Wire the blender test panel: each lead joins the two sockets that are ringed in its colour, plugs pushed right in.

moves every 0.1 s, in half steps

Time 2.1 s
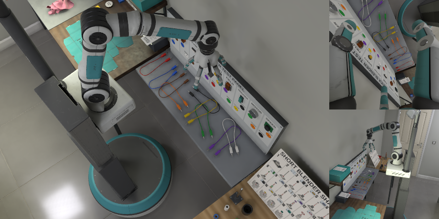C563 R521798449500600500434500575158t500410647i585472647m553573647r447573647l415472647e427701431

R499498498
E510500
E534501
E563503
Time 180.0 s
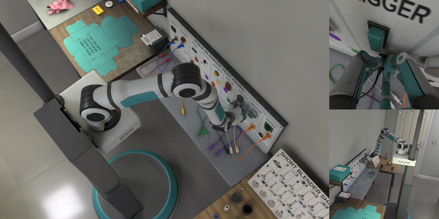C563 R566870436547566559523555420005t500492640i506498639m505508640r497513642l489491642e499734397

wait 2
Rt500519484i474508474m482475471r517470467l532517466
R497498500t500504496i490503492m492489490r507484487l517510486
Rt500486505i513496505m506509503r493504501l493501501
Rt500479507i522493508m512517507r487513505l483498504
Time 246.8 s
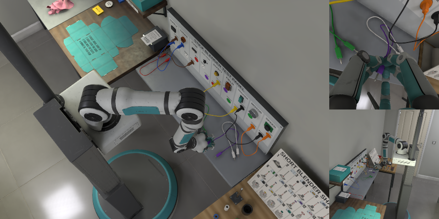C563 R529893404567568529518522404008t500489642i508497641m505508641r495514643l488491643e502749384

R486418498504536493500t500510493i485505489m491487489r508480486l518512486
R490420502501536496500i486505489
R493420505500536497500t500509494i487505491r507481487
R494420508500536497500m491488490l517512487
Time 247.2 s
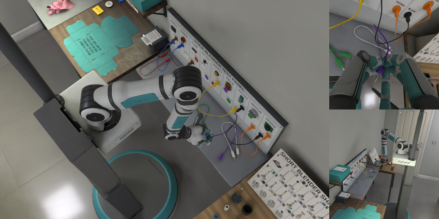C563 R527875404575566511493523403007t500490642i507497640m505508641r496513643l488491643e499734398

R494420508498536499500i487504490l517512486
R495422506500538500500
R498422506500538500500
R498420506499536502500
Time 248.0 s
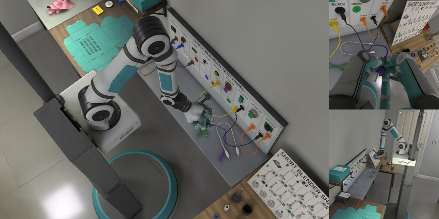C563 R526840405568569474446523419007t500490642i507497640m505508641r496513643l488491643e470696416

R500398506502520504500
R500394506500518503500t500510494
R499394504500518500500
R498402506498518499500
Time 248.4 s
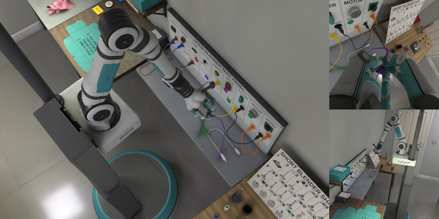C563 R525817407563570466435522427007t500490642i507498640m505508641r496513643l488491643e448681409

R497412503497516497500t500509494r506481487
R497430503495514493500i488504491m492488490r505481488l516512487
R496450502495510491500t500508495m492489491r505482489l516512488
R499474502495504493500i489504492m493489491l515512488
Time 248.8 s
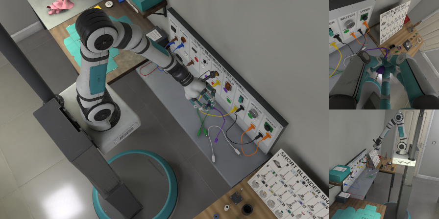C563 R525802408562567458430524433007t500490642i507497640m505508641r495514643l488491643e436676405

Rt500507495
Rm493490492r504482489l515512489
Ri490504493r504483489
Ri489504492r504482488l515512488
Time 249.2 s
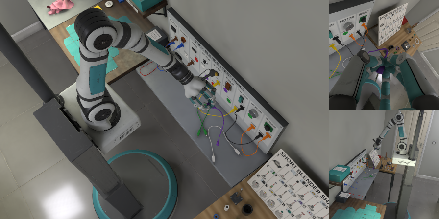C563 R525801408562565457429523433007t500489642i507497640m505508641r495514643l488491643e435676406

Rt500509494i488504491m492488490r505481487l516512487
R500500494i487504491r506481487l517513487
Ri487505490r506480487l517513486
R501498496m491487490l518513486
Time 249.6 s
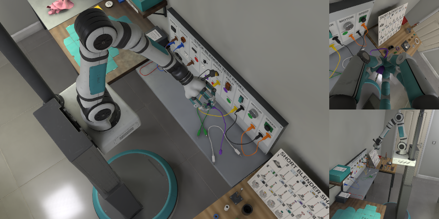C563 R525801408562565457430523433007t500490642i507497640m505508641r495513643l488491643e436676406

hold
Rm491487489
hold
hold
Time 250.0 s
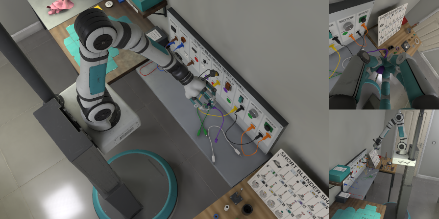C563 R525801408562565457430523433007t500490642i507497640m505508641r495513643l488491643e436676405

hold
hold
Rl517513486
hold
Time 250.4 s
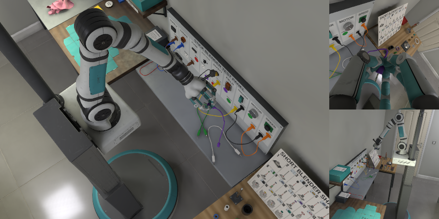C563 R525801408562565457430523433007t500490642i507497640m505508641r495513643l488491643e436676405

hold
hold
Rr505480487
hold
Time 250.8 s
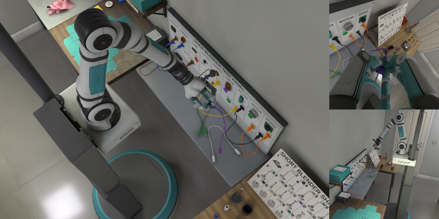C563 R525801408562565457430523433007t500490642i507497640m505508641r495513643l488491643e436676405

hold
hold
hold
hold
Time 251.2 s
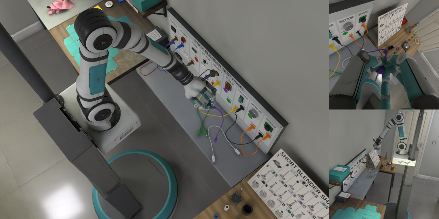C563 R525801408562565457430523433007t500490642i507497640m505508641r495513643l488491643e436676405

hold
hold
Rl518514486
hold
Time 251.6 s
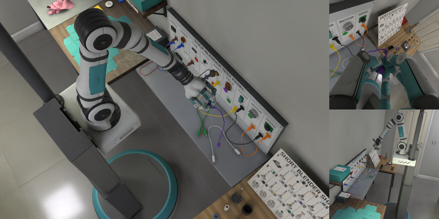C563 R525801408562565457430523433007t500490642i507497640m505508641r495513643l488491643e436676405

hold
hold
hold
hold
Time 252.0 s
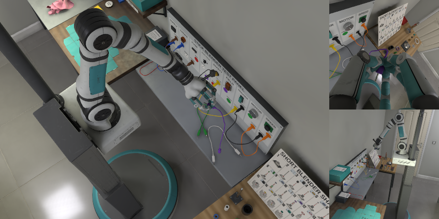C563 R525801408562565457430523433007t500490642i507497640m505508641r495513643l488491643e436676405

hold
hold
hold
hold
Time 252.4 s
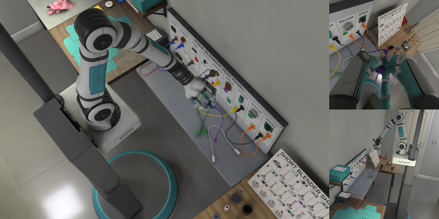C563 R525801408562565457430523433007t500490642i507497640m505508641r495513643l488491643e436676405

hold
R487498512
R475498533
R462496554
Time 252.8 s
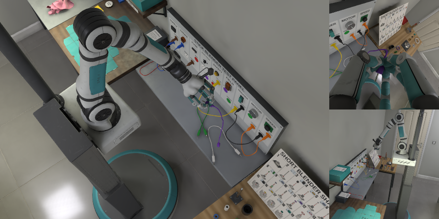C563 R522801411562565457430523433007t500490642i507497640m505508641r495513643l488491643e434676406

R455494569
R450494581r504480487
R447496588
R444502589
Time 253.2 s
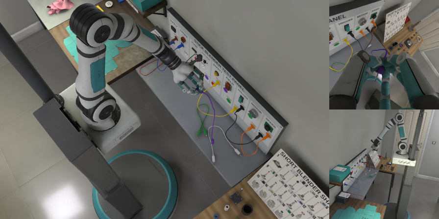C563 R512800429563565457430524433007t500490642i507497640m505508641r495513643l488491643e432677412

R442506587
R442510587500498500500
R444514586
R442518585502496501500
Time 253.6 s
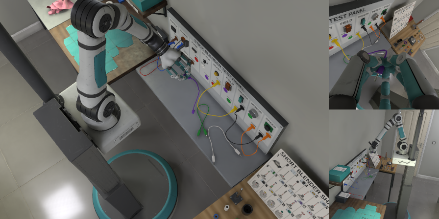C563 R499802448563565457430524432007t500490642i507497640m505508641r495513643l488491643e430679422

R443522583502496501500
R444530579500494500500l518514485
R448540574500492500500
R453554568502490501500
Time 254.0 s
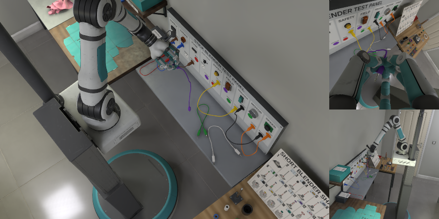C563 R487809466565565460434523429007t500490642i507497640m505508641r495513643l488491643e428685435

R456566562502488501500
R455572556502486501500
R455576556502486501500
R456578555502486501500
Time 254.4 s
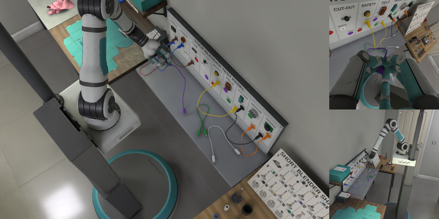C563 R477824480568565467440523423007t500490642i507497640m505508641r495513643l488491643e425695451

R456578552502486501500
R458580551500486500500
R460582550500486500500
R464586546502488501500
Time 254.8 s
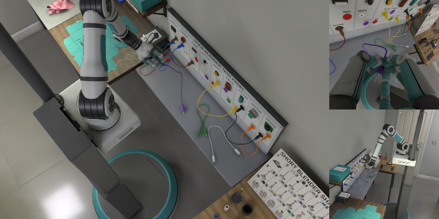C563 R469840491571565472447523418007t500490642i507497640m505508641r495513643l488491643e420710465

R468586544502490501500
R470588542502490501500
R471590541502490501500
R471592541502490501500
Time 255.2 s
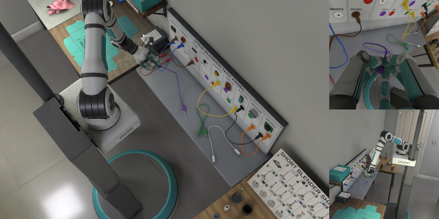C563 R462862503573565478454523414007t500490642i507497640m505508641r495513643l488491643e416727475

R474592541502490501500
R477592540503490503500
R478594539503490505500
R482594537504488508500r504479487
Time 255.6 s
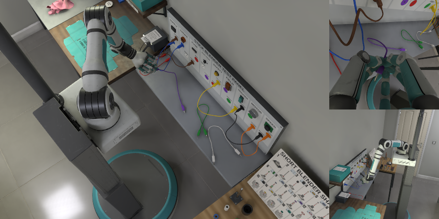C563 R456883512573566484460523411007t500490642i507497640m505508641r495513643l488491643e412748481

R486594535502488510500l518515485
R490590531504488511500
R492586522502490510500
R496574515502494507500
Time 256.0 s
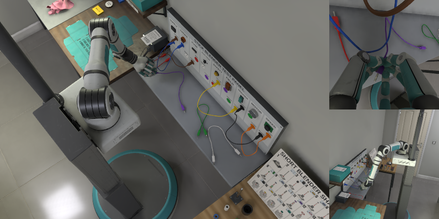C563 R454903519570571490465521409007t500490642i507497640m505508641r495513643l488491643e412766482

R496562507502496504500
R497546503
R498534499502498501500
R500520497
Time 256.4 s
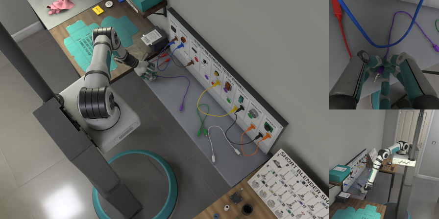C563 R453914521569572491466521408007t500490642i507497640m505508641r495513643l488491643e412778481

R501510498
R500504497502500501500
R500500497
hold
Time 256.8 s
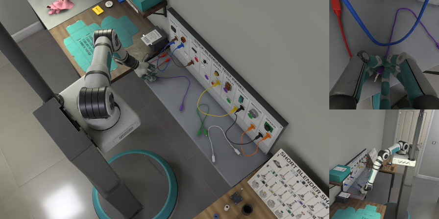C563 R453916521568573492466521408007t500490642i507497640m505508641r495513643l488491643e412779480

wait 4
R500496497
hold
hold
hold
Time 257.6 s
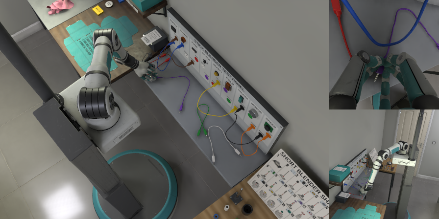C563 R453916521568573492466521408007t500490642i507497640m505508641r495513643l488491643e412779480

Rt500505497i493502495m496493495r503490494l510507493
Rt500499500i499500500m500499500r500499500l501500500
Ri501500500m500501500r499500500l499500500
R500496497m500501500r500500499
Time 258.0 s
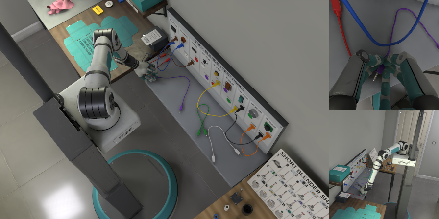C563 R453916521568573492466521408011t500487642i509497641m506509642r494516644l486490644e412779480

Rt500500499i500500499m500500499r500500499l499501499
Ri500500499m501500499l499500499
Rt500496500i504499500m503503500r497502500l496499500
Rt500489502i513496503m508510503r493506501l488499501
